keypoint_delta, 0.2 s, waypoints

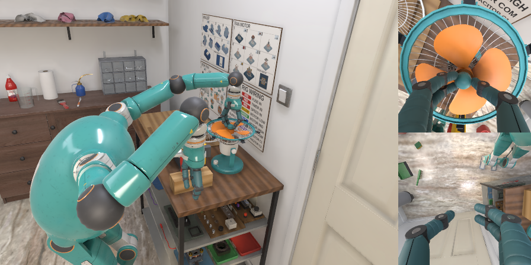R -1 490 631, 1 100 0, -28 1 96, 36, tips 0 -27 145, 12 26 147, -12 26 146. L 179 579 1264, 0 100 1, 77 1 -64, 22, tips 0 19 145, 12 -20 146, -12 -21 146. Base. Camera 821, 1 44 90, 100 -3 0

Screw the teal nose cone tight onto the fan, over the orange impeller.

R500500500t500500500i500500499m500500500 L499500499479500501523500498t500488495i500510496m500510497 B500500500
